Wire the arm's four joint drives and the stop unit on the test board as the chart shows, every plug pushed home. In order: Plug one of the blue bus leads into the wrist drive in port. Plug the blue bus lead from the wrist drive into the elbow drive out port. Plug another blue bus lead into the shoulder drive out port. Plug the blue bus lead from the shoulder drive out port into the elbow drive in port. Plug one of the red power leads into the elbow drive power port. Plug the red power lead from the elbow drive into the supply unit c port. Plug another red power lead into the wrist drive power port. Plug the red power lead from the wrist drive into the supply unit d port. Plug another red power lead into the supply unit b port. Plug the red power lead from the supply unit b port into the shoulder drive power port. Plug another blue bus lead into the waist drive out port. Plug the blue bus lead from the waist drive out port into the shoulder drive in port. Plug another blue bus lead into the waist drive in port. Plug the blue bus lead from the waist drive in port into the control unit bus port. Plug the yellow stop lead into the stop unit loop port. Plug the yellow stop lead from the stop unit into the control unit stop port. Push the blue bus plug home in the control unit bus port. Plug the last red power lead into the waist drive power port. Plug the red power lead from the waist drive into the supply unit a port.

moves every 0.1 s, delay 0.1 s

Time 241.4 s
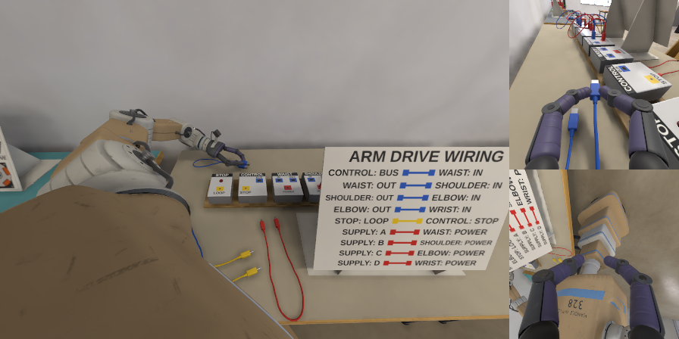C544 R604560218462591514508519402028t500477646i500522646e605499159 L488611379590530469472488405009t500515643i500489643e420556344 E550544

L526486494497505506500
L524487493497505506500
L524487492498506506500
L527487490501509507500
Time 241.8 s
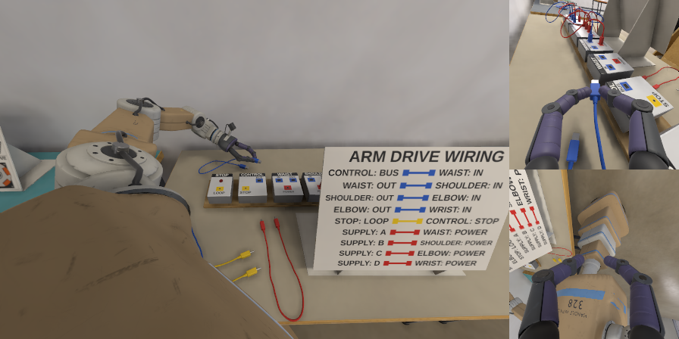C544 R604560218462591514508519402028t500477646i500522646e605499159 L498607378586535463467481407009t500515643i500489643e426551348 E550544

L530486489504512509500
L533485488511516511500
L535483486519519513500
L531483486527520514500
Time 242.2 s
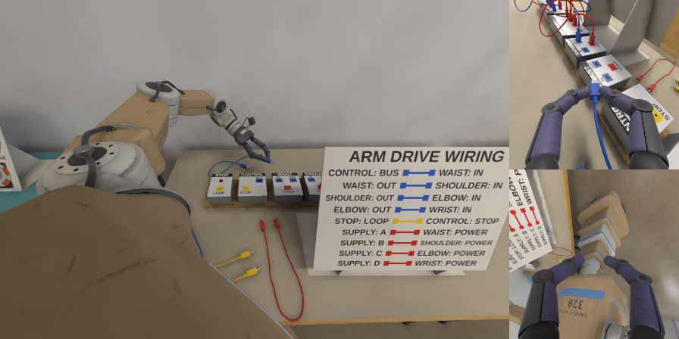C544 R604560218462591514508519402028t500477646i500522646e604499159 L512601373570552451452484414009t500515643i500489643e439542353 E550544

L526484487531520515500
L523484487533521514500
L522484486533521512500e525464495
L522485483532522509500e525466493
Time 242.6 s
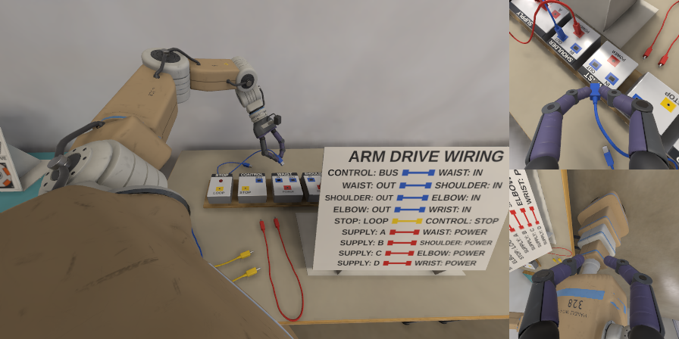C544 R603560218461591514509519402028t500477646i500522646e604499159 L522596368543583465428508431009t500515643i500489643e450527354 E550544

L522487479532524509500e528469491
L520489476530524511500e536470488
L517491476528522514500e545471483
L514494478525518515500e551475479
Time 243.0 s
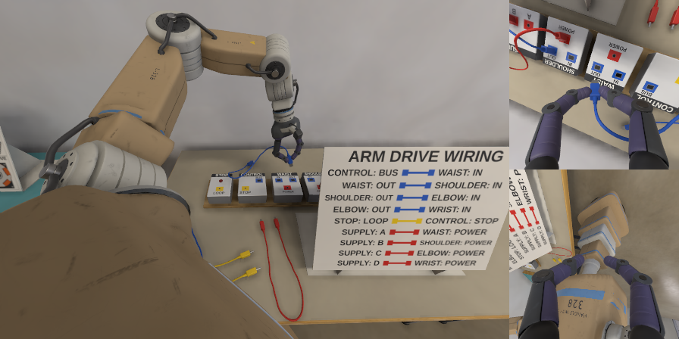C544 R603560218461591514508519402028t500477646i500522646e604499159 L531592360522598497408519467009t500515643i500489643e461513350 E550544

L511499482521514516500e552482476
L507508487515509512500e544493481
L504515492509505507500
L501511496504503504500
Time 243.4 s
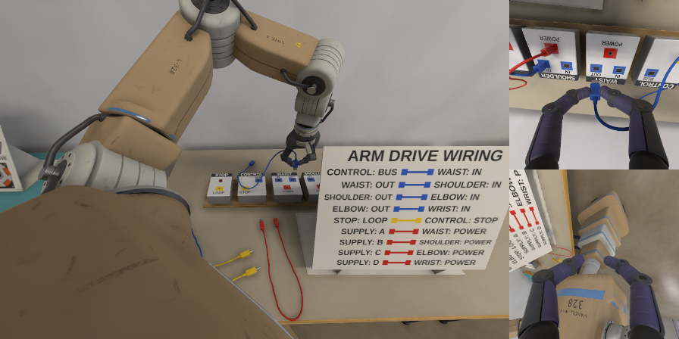C544 R603561218461591514508519402028t500477646i500522646e604499159 L534594355503597522401506489009t500515643i500489643e480505342 E550544

hold
hold
hold
hold
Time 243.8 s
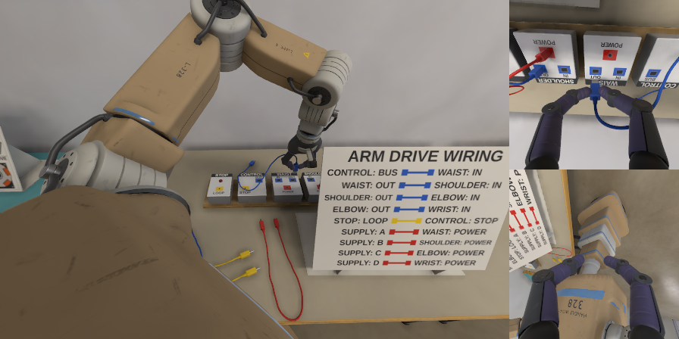C544 R603561218461591514508519402028t500477646i500522646e604499159 L535596354501597524400504491009t500515643i500489643e485506340 E550544

hold
L499499500
L498500501
hold
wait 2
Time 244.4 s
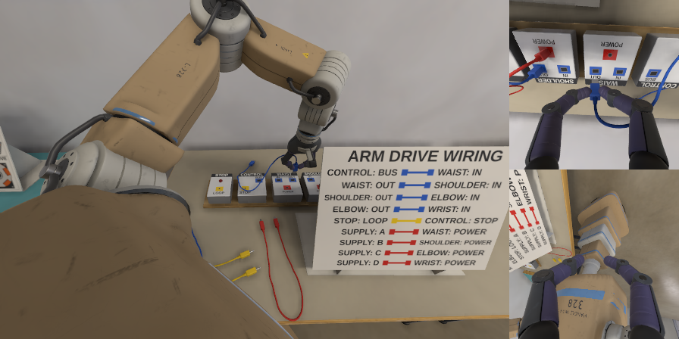C544 R603561218461591514508519402028t500477646i500522646e604499159 L535596355501597524401504491009t500515643i500489643e484506340 E550544

L499507500500499500500
L499515500501499501500
L499517500501499502500
L499513500
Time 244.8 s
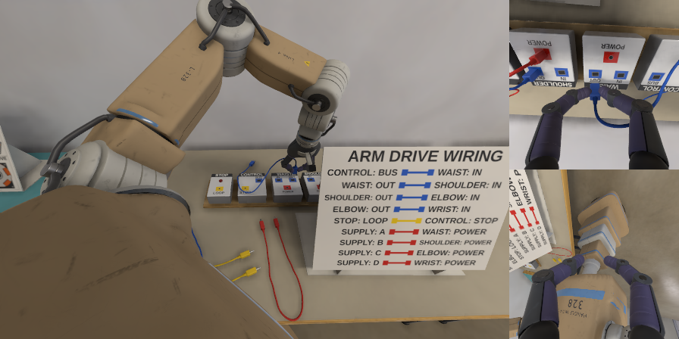C544 R603561218461591514508519402028t500477646i500522646e604499159 L535601355500597525401503490009t500515643i500489643e486508341 E550544

L499509499
L499506499
L499505500
L499505500
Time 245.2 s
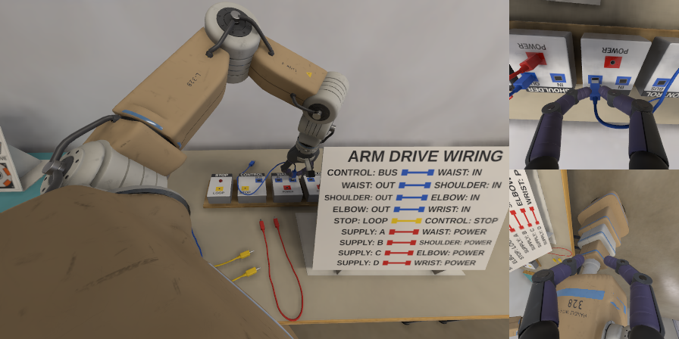C544 R603561218461591514508519402028t500477646i500522646e604499159 L535605355499597525401502489009t500515643i500489643e488511341 E550544

L499504500t500472484i500538473
L498504500
hold
hold
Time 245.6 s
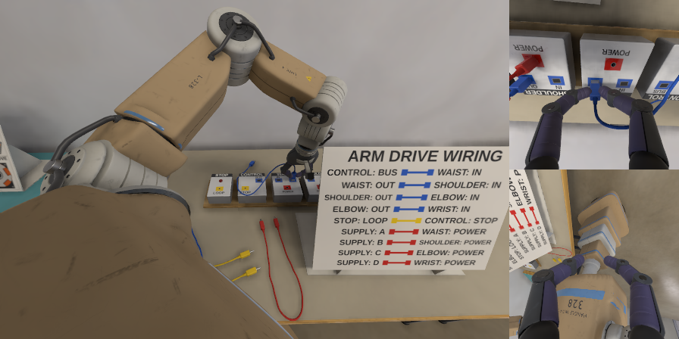C544 R603561218461591515508519402028t500477646i500522646e604499159 L535607355499597525401502489009t500515643i500489643e488513342 E550544

L499501500
hold
L499502500
L498507502
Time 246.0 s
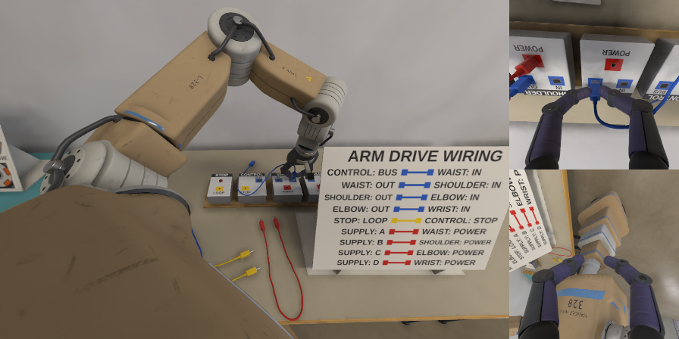C544 R603561218461591515508519402028t500477646i500522646e604499159 L535607355499597525401502489009t500515643i500489643e489513342 E550544

L498513503
L498515503
L498516503
hold
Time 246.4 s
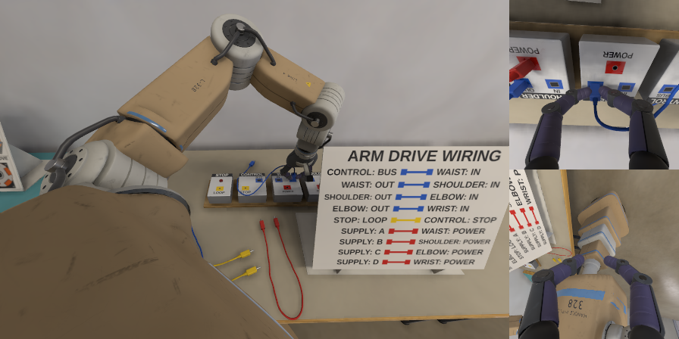C544 R604561218461591515508519402028t500477646i500522646e604499160 L535610356499597525401502489009t500515643i500489642e489515343 E550544

L497512502i500537475e501513504
L497512501
L497510500
L498505500
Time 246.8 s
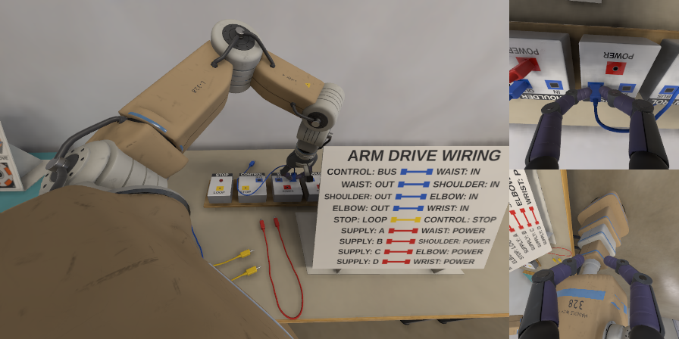C544 R604561219461591514508519402028t500477646i500522646e604499161 L535610356499597525401502489009t500515643i500490641e489516344 E550544

L498501500
L498501500
L498501500
hold
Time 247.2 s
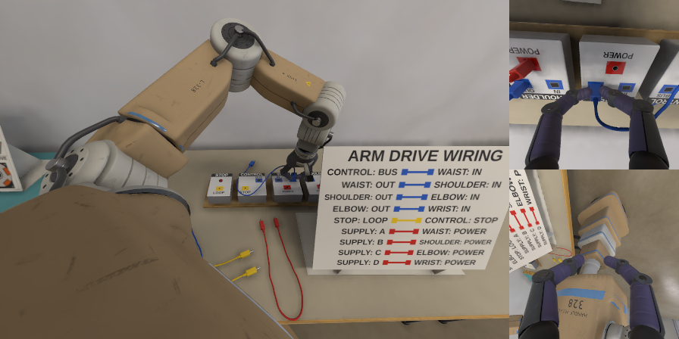C544 R604560218461591514508519402028t500477646i500522646e604498160 L535609355499597525401502489009t500515643i500490642e489516343 E550544

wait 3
L498499500
L498497500
L498497500500499500500
Lt500477489i500530483
